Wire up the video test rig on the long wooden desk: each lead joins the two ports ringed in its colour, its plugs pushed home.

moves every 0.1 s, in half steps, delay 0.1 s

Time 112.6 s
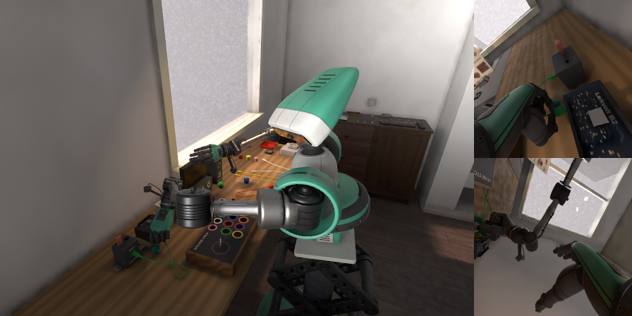C524 R455613500403513480514464408096t515488623i521606624m504606625r487607622l472604602e570596571 L424673446493600506524496597000t514461607i520447609m507456567r490458560l478459554e471601397

Lt505487492i502514491
hold
L485498509t505485491i503515490m500500499r500500499
L482498510
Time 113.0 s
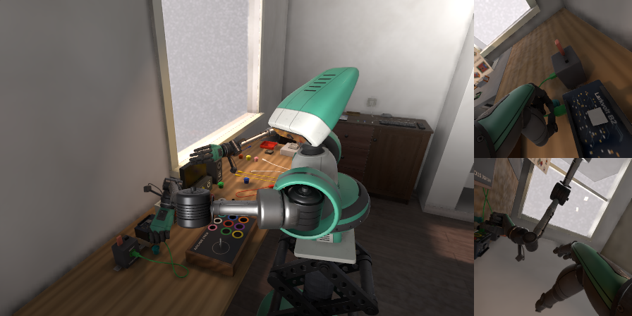C524 R455613500403513480514464408096t515488623i521606624m504606625r487607622l472604602e570596571 L424673446493600506524496597000t514461607i519447609m507456567r490458560l478459554e471601398

L481498513t506484490i504516489
L478496514i504517488l501500499
L479498512t506483489
L478498514i504518487m500499499
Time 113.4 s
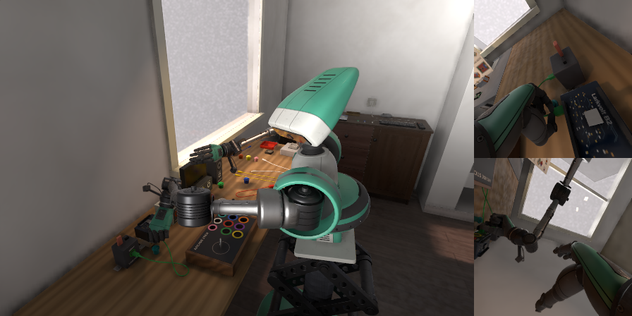C524 R455613500403513480514464408096t515488623i521606624m504606625r487607622l472604602e570596571 L423673447494600506524496597000t513460607i519447609m507456567r490458559l478459553e471601399

L475500515t506483488r500499499
Lt507482488i505520486
hold
Lt507481487i505521485m500500499r500500499
hold
L477500512t507480485i505522483l500499499
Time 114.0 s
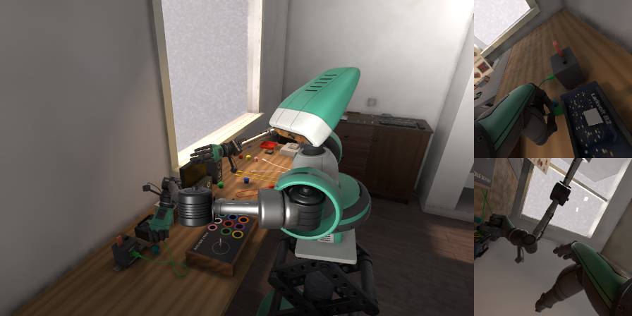C524 R455613500403513480514464408096t515488623i521606624m504606625r487607622l472604602e570596571 L423672447493600506524496597000t513459607i519446609m507455565r490458558l479459553e471601400

L482500510
L491500505t507481486i505521484
L500500500t506490493i503511491m499500502r500500502l501501502e499490493
L506500496t504503498i500497497m500503505r500501504l500501503
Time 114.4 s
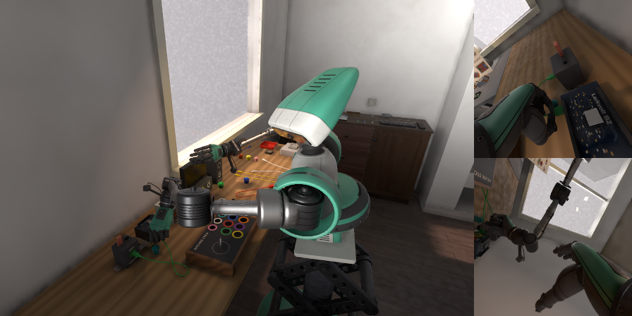C524 R454614501403513480514464408096t515488623i521606624m504606625r487607622l472604602e570596571 L423672447493600506524495597000t514460607i519446609m507455565r490458558l478458552e471601398

L508500497t504511501i499489499m500501505r500502507l500501504
L508494497t503512502i498488500
L509484495t502511503i499491501m500500502r500501504
L512472492t500503499i499498500m499500504r500500502l500500502
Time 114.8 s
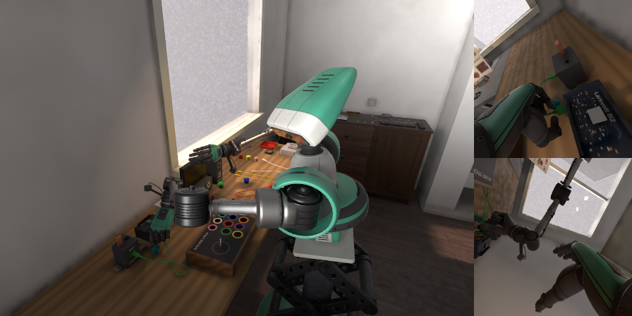C524 R454614501403513480514464408096t515488623i521606624m504606625r487607622l472604602e570596571 L424672447493600507524495597009t518470608i518436607m507457570r490460564l478460556e471599397

L524454487i500501500
L537436482t499498498m500499503
L554424474500504500500l500500501e506456448
L559424472500514504500t500499500e513436442
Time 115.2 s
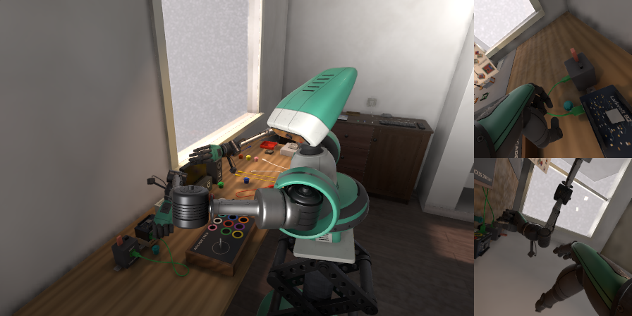C524 R454614501403513480514464408096t515488623i521606624m504606625r487607622l472604602e570596571 L433659443492599507526495597010t517471606i518435608m506456574r490460566l478460558e472592387

L553436476502530510500e519438440
L545450479503544512500l501501501
L540458479504550515500
L535462481504548515500
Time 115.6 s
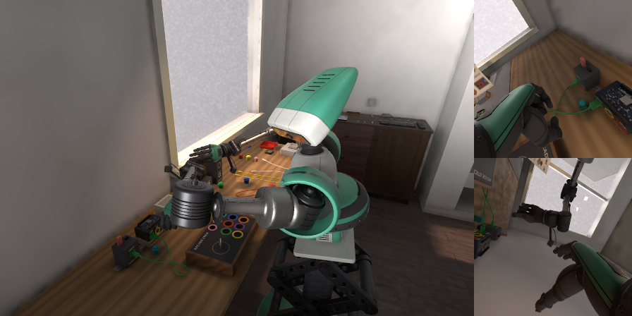C524 R454614501403513480514464408096t515488623i521606624m504606625r487607622l472604602e570596571 L442648439486598511549497587010t517471606i518435608m506456574r490460566l478460559e475583377

L528470486503540512500
L519480491502528510500
L511490496500514504500
hold
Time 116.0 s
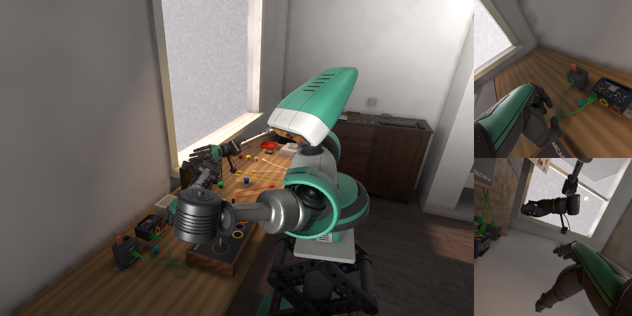C524 R454614501403513480514464408096t515488623i521606624m504606625r487607622l472604602e570596571 L447642436481597518570501572009t517470606i518435608m506456574r490460566l479461559e480582364

hold
hold
hold
B500496500
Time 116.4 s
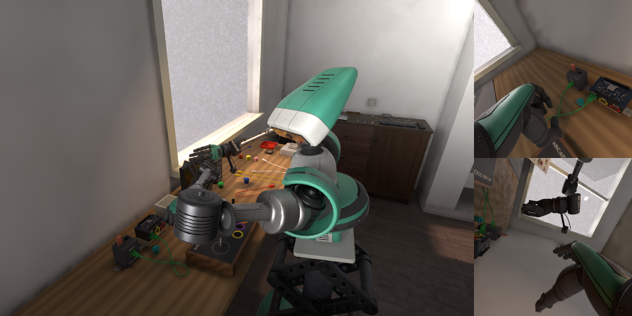C524 R454614501403513480514464408096t515488623i521606624m504606625r487607622l472604602e570596571 L447642436481597517570501571009t517470606i518435608m506456574r490460566l479461559e480581363

B499490499
L501498503 B498484498
B497478497
B496473497
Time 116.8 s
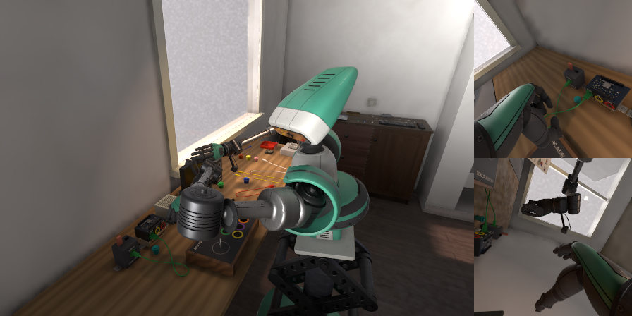C524 R456614505403513481514464408096t515488623i521606624m504606625r487607622l472604602e572596574 L449642441482597518570500571009t517470606i518435608m506456574r490460566l479461559e482582367

B496468497
B496463496
B495459496
B494455495
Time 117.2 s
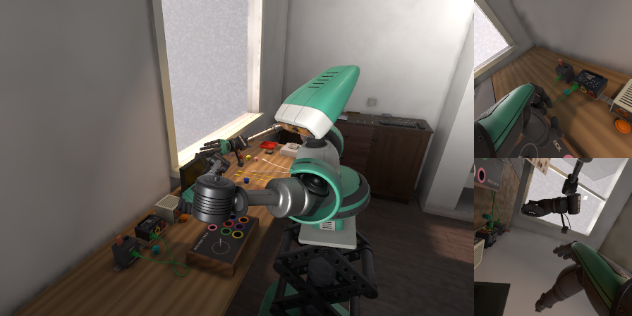C524 R465614522403513482512464408096t515488623i521606624m504606625r487607622l472604602e582596591 L457642458482597518571500570009t517470606i518435608m506456574r490460566l479461559e489581384

B494451495
B493448494
B493445494
B493443494
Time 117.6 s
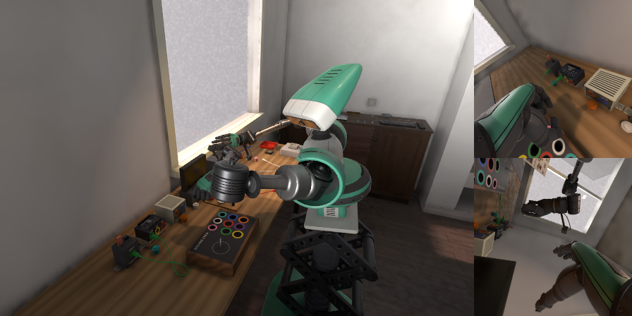C524 R475614541402513483511464407096t515488623i521606624m504606625r487607622l472604602e592596605 L466642477482597518572500569009t517470606i518435608m506456574r490460566l479461559e496581400

B493441494
B492441493
B492440493
B492440494
